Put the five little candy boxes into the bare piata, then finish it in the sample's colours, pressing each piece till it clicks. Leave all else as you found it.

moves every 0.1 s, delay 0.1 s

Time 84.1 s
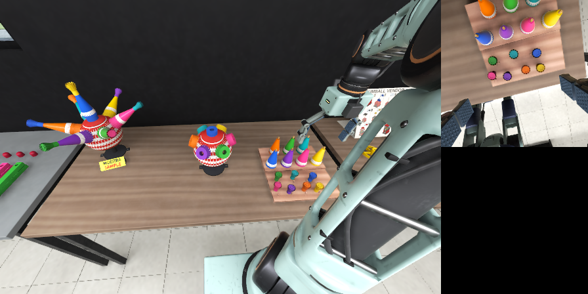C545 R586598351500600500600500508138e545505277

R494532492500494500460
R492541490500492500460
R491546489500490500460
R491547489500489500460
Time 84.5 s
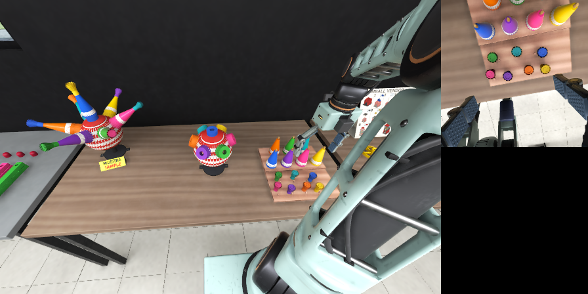C545 R583613347500600500598500518111e546505278

R490547488500489500460
R489547488501489500460
R491544490501490500466
R493541492500492500500
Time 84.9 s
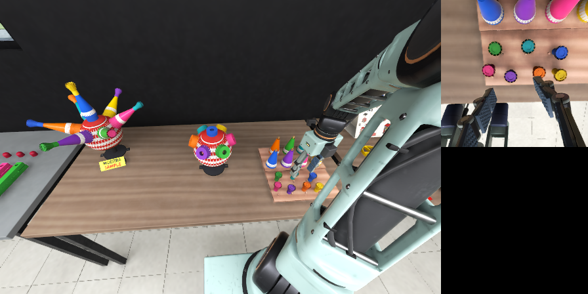C545 R578636342500600500593500536045e551507283

R496531496500495500500
R498521498500497500500
R499511498500498500500
hold
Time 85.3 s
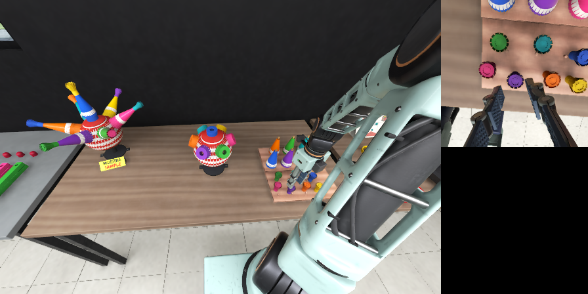C545 R577646340500600500591500542041e554510288

hold
hold
hold
hold
R501506502
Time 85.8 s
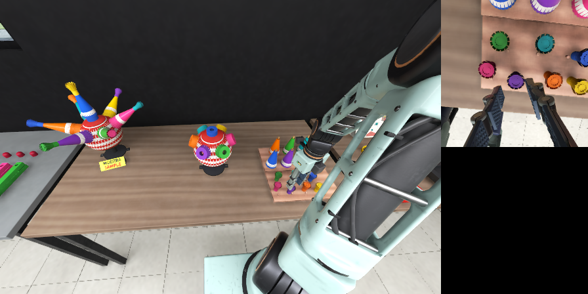C545 R577647340500600500591500542041e554510288

R501513502
R501517502
R500517501
R500514500
